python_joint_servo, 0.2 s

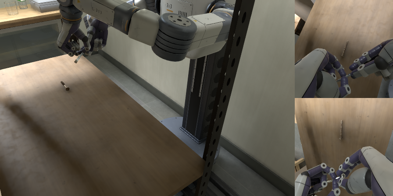R joints 59 40 -48 134 -128 87 17, 510 -57 965, 66 74 -14, 14 -31 -94, 2, tips 14 38 124, 23 52 125, 6 57 125, -10 43 56, -22 42 51. L joints 94 14 -76 77 95 -91 28, 532 -30 952, -44 15 -89, -66 61 43, 0, tips 18 -39 107, 19 -51 107, 6 -45 63, -10 -42 56, -22 -42 51. Torso joints 552. Camera 787 706 1279, -48 -67 -56, -81 58 1
right.servo_j([1.031, 0.699, -0.838, 2.339, -2.240, 1.516, 0.297])
right.gripper.move(0.002)
right.move_thumb(0.014, 0.038, 0.124)
right.move_index(0.023, 0.052, 0.125)
right.move_middle(0.006, 0.057, 0.125)
right.move_ring(-0.010, 0.043, 0.056)
right.move_little(-0.022, 0.042, 0.051)
left.servo_j([1.644, 0.239, -1.328, 1.346, 1.650, -1.587, 0.481])
left.gripper.move(0.000)
left.move_thumb(0.018, -0.039, 0.107)
left.move_index(0.019, -0.051, 0.107)
left.move_middle(0.006, -0.045, 0.063)
left.move_ring(-0.010, -0.042, 0.056)
left.move_little(-0.022, -0.042, 0.051)
torso.move(0.552)

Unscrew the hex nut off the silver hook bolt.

right.servo_j([1.030, 0.700, -0.834, 2.336, -2.232, 1.514, 0.298])
right.move_thumb(0.014, 0.037, 0.124)
right.move_index(0.023, 0.054, 0.125)
right.move_middle(0.006, 0.058, 0.126)
right.move_little(-0.022, 0.041, 0.051)
left.servo_j([1.644, 0.239, -1.328, 1.347, 1.649, -1.587, 0.481])
left.move_thumb(0.020, -0.051, 0.101)
left.move_index(0.024, -0.034, 0.091)
left.move_ring(-0.011, -0.042, 0.057)
left.move_little(-0.021, -0.041, 0.052)
